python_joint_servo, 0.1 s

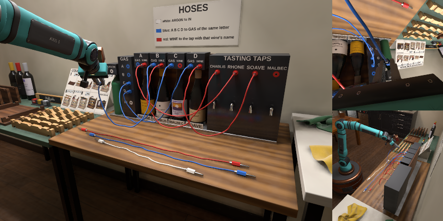R joints -17 5 99 18 28 -22, 823 267 252, 68 36 -64, -46 89 1, 15. Camera 99 -403 427, 86 41 -32, 42 -91 -3
arm.servo_j([-0.298, 0.082, 1.734, 0.309, 0.480, -0.385])
arm.gripper.move(0.015)

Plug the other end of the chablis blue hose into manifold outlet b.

arm.servo_j([-0.329, 0.124, 1.649, -0.102, 0.490, 0.129])
arm.gripper.move(0.000)
